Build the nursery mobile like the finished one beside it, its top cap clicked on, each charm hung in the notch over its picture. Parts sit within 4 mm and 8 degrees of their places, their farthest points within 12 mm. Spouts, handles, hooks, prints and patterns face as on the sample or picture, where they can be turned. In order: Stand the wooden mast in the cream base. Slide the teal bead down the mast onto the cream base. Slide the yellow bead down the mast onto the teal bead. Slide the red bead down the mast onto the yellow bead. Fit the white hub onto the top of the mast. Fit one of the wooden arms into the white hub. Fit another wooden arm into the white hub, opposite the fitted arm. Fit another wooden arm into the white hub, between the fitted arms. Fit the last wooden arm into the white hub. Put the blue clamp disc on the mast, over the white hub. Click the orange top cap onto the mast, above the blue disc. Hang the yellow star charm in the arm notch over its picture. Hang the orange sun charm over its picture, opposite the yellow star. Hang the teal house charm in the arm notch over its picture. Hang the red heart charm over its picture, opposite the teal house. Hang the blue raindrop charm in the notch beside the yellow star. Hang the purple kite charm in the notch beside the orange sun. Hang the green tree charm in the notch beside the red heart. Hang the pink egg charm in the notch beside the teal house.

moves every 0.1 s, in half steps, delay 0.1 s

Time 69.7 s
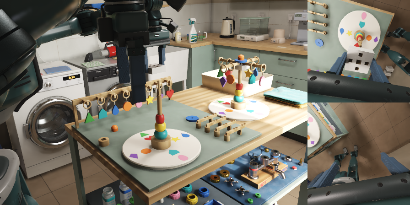C520 R489535367501600500528500404110e465504299 L498554481501600500420500441058e437516523

L514520483501502499500
L507520490
L501522496500500500500
L501524499
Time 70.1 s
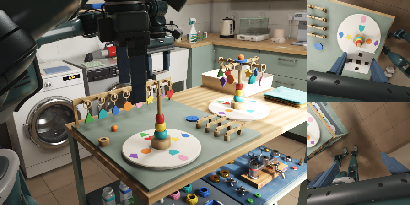C520 R489535367501600500528500404110e465504299 L502559478501600500419501441058e440518520

L500526500
L499526501
L500526500
L500526500
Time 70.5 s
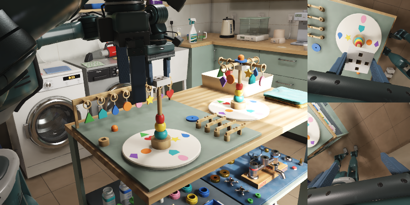C520 R489535367501600500528500404110e465504299 L502564477501600500419501441058e440521520

L500522500
L500516500
L500508500
hold
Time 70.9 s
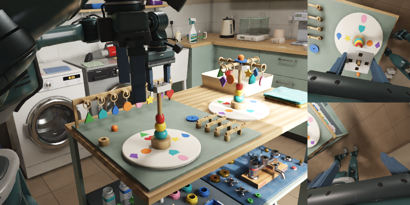C520 R489535367501600500528500404110e465504299 L502569477501600500419501441058e440523520

hold
L500508500
L500516500
L499520501
